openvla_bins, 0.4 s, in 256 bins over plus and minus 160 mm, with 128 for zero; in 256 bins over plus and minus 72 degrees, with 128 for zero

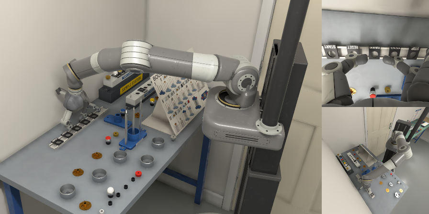R -385 71 1741, -12 79 60, 50 -48 72, 35, tips 0 -31 158, 30 125 157, 0 28 160, -30 124 157. Base. Camera 1903, 6 -85 -53

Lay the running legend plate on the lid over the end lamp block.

127 140 136 128 128 128 59 128 128 128 128 128 128 128 128 128 128 128 128 128 128 128
